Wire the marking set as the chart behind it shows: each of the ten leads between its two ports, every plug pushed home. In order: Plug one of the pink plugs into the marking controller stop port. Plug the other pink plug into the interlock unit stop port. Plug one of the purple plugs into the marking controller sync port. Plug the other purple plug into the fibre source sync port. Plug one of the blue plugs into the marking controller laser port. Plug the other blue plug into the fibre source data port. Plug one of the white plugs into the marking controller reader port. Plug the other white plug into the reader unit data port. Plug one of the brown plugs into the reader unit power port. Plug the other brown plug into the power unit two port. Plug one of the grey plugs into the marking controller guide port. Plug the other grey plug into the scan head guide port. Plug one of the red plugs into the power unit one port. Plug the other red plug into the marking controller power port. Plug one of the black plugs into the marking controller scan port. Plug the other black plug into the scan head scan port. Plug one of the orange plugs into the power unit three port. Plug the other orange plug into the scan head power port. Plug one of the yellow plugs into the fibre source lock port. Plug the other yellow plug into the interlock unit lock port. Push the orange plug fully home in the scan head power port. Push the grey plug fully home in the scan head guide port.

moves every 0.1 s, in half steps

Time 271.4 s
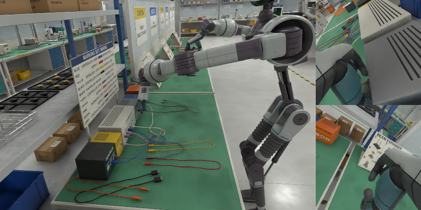C524 R571597708500600500405500531011t525536633i526580635m509554593e704563736 L469664585495600501500499600011t524464633i526420635m508446593e535571527

L505490498i500501500e497488497
L510478497t500499500
L523460496
L543452494500500496500
L576456494499500493500e495472455
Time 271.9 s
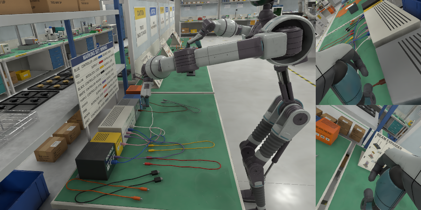C524 R571597708500600500405500531011t525536633i526580635m509554593e704563736 L476656584496600501500499600010t524463633i526420635m508446593e534567521

L600468504499502491500e495464464
L600482540499506491500e495464507
L584492581499510493500e498482553
L565504612498512495500e503504590
L551506626499512497500e510512603
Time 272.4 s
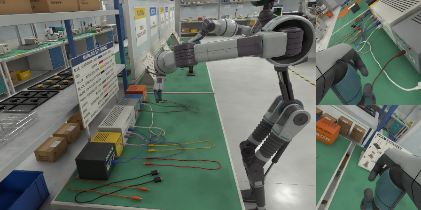C524 R571596708500600500405500531011t525536633i526580635m509554593e704563736 L498653601500600500507500600010t524463633i526420635m508446593e533561526

L542504627499514497500e516512610
L542506625500514500500e522532606
L543508623500514500500e532564597
L543516619500514500500e537572595
L533544600502512501500e542576584
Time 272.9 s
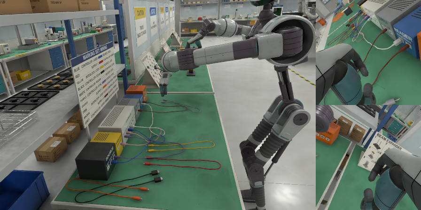C524 R571596708500600500405500531011t525536633i526580635m509554593e704563736 L508656632502600499519500598010t524463633i526420635m508446593e540572553

L524570574502508501500e541570568
L513570538
L504552512501502503500e519540516
L499528497
hold
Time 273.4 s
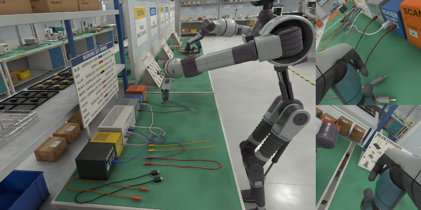C524 R571596708500600500405500531011t525536633i526580635m509554593e704563736 L511669640501600500522500598010t524463633i526420635m508446593e547585563

hold
L500502500
hold
hold
hold
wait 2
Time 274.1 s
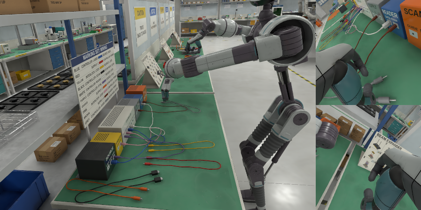C524 R571596708500600500405500531011t525536633i526580635m509554593e704563736 L511669640501600500522500598010t524463633i526420635m508446593e547585563

L500502500
hold
hold
L507502499500494500500
L515506495500490500500
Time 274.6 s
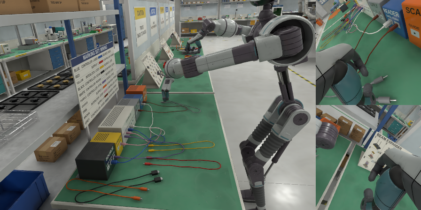C524 R571596708500600500405500531011t525536633i526580635m509554593e704563736 L512669639501600500519500598010t524463633i526420635m508446593e547585563

L522510494500486500500
L522512494502486501500
L517518496500490500500
L506524496500494500500
L493522501
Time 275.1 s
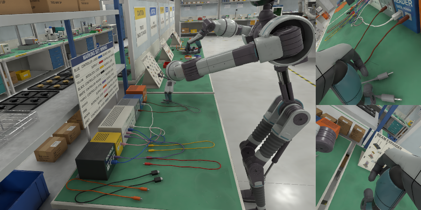C524 R571596708500600500405500531011t525536633i526580635m509554593e704563736 L515674638501600500511500599010t524463633i526420635m508446593e549590562

L483516504
L477508508
L477504508
L483502506
L488502502
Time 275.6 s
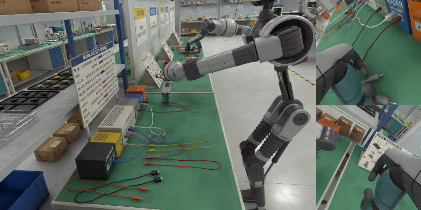C524 R571596708500600500405500531011t525536633i526580635m509554593e704563736 L511676640501600500511500599009t524463633i526421635m508446593e550590566

hold
L497502501
hold
Li500499501
hold
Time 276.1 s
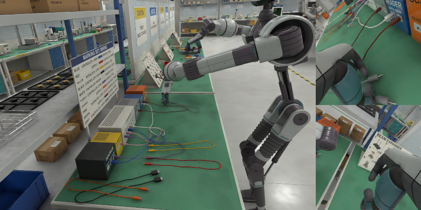C524 R571596708500600500405500531011t525536633i526580635m509554593e704563736 L510676640500600500511500599009t524463633i526421635m508446593e551590566

Li500500501
Lt500497500i500504501
Lt500496500
Lt500496500i500505500
Lt500497500i501505500
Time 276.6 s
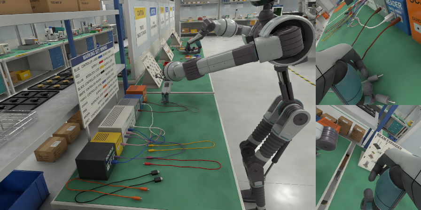C524 R571596708500600500405500531011t525536633i526580635m509554593e704563736 L510675640500600500511500599004t524460633i526424635m508446593e551590566

Lt500497500i501505500
Lt500497500i501505501
Lt500496500i500504501
Lt500496500i500505501
Lt500499499i500501499
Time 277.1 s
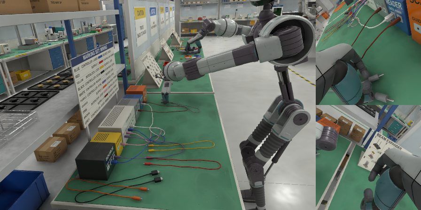C524 R571596708500600500405500531011t525536633i526580635m509554593e704563736 L510675640500600500511500599000t524455634i527432636m508446593e550590566

Lt501496498i501504498m500500498
Lt501494497i501506497m501501496
hold
L500494500t500497499i500503499m500500496
L500486500t500498499i500502499m500500496
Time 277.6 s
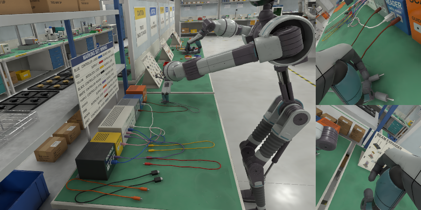C524 R571596708500600500405500531011t525536633i526580635m509554593e704563736 L510675640501600500511500599000t524454633i528433635m509446588e550590566

L498472499m500500496
L499456497i500502499m500500496e486474492
L497440490e478464480
L496428477t500497499m500499498e473462465
L491440447498498499500e465468438
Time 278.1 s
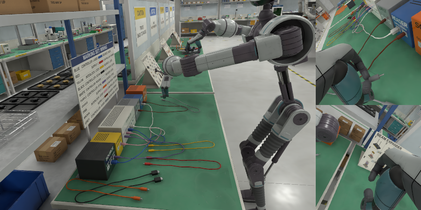C524 R571596708500600500405500531011t525536633i526580635m509554593e704563736 L510661637500600500511500599000t524455633i528433635m509445583e546583561

L484458416498496499500t501496499i501503499m500499498e460468413
L480480395499494497500t501495498i501504498m500499498e459468399
L478488390501494498500m500499497e462444401
L478496388501494498500t501494497i501505497e467436405
L480496389499494497500i501506497m500500498e477452402
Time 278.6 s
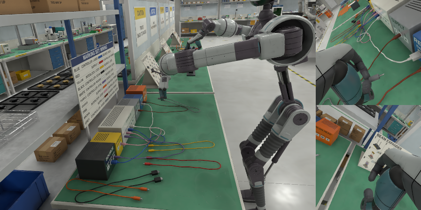C524 R571596708500600500405500531011t525536633i526580635m509554593e704563736 L504656610499600501506499600000t524454633i528433635m509444580e536571537

L481498387499494497500e485478399
L478498388m500500499e489484399
L476496389500496500500e492460408
R500500500500500500500 L480498389498494499500e493430422
L480494389498494499500e498432426
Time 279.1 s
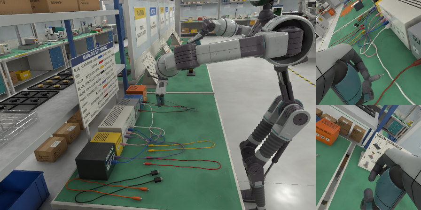C524 R571596708499600500405500531011t525536633i526580635m509554593e704563736 L499656581499600500502500600000t524454633i528433635m509444579e533561513

L481496391499494497500e504462415
L476500393501494498500e508484415
L472506398e512492423
L466516424500496500500e509500452
L462528455
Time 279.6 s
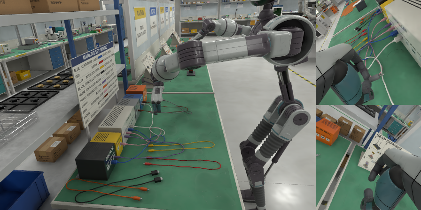C524 R571596708499600500405500531011t525536633i526580635m509554593e704563736 L493658556500600501497499600000t524454633i528433635m509444579e535555493

L471530482
L477520497
L488510502
hold
hold
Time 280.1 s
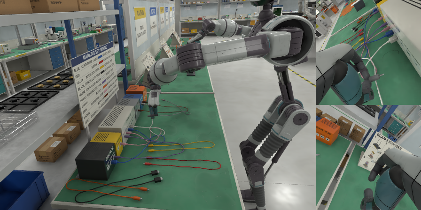C524 R571596708499600500405500531011t525536633i526580635m509554593e704563736 L489662555500600500497500600000t524454633i528434635m509444579e535558494

hold
L491504501
L481506503
L465510505500502500500
L457510506499502502500
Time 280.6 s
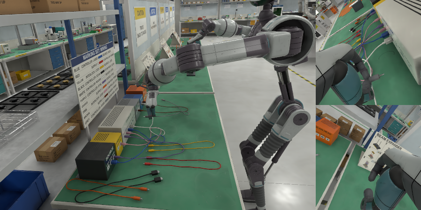C524 R571596708499600500405500531011t525536633i526580635m509554593e704563736 L485663556500600500498500600000t524454633i528434635m509444579e535559496

L457510504499502502500
L464508503e497502523
L476506501
L485504500
L493504501
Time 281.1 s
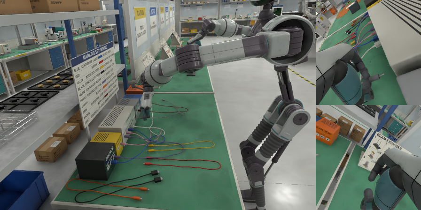C524 R571597708500600500405500531011t525536633i526580635m509554593e704563736 L477665556500600500499500600000t524454633i528434635m509444579e534561501

L497500501501502503500
hold
hold
L494500500
L488502502
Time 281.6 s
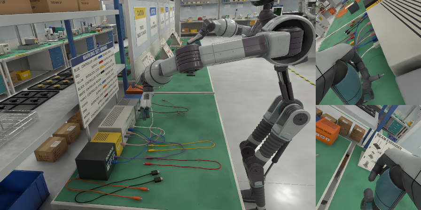C524 R571596708499600500405500531011t525536633i526580635m509554593e704563736 L476665557499600500500500600000t524454633i528434635m509444579e534561501

L481502503
L478502502
L476500501
L478500502
L482500501
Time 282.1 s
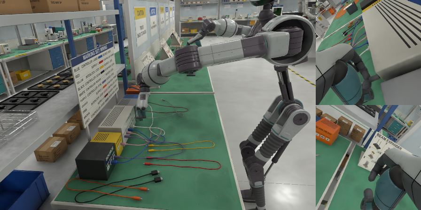C524 R571596708499600500405500531011t525536633i526580635m509554593e704563736 L471665557499600500500500600000t524454633i528434635m509444579e534562504

L488500502
Lt501495498i501505498
Lt501496498i500504498
Lt501495498
L497500501t501494497i501506497
Lt501493497i501507497
